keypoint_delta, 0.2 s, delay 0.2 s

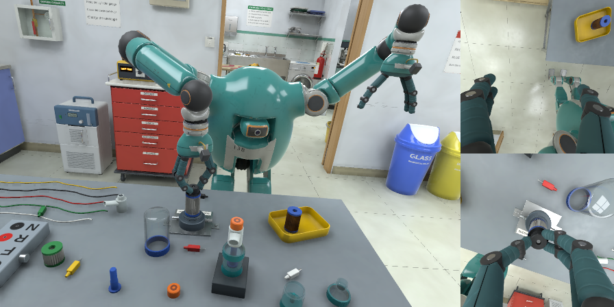R -63 375 649, 1 100 0, -89 1 -45, 15, tips 0 -16 145, 12 15 146, -12 16 146. L 480 164 835, 0 100 0, -100 0 -3, 126, tips 0 75 145, 12 -74 147, -12 -74 147. Base. Camera 500, 3 39 92, 100 -8 0

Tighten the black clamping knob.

R498499500496500470503500525t500499500i500501500m500501500 L500500500 B500500500
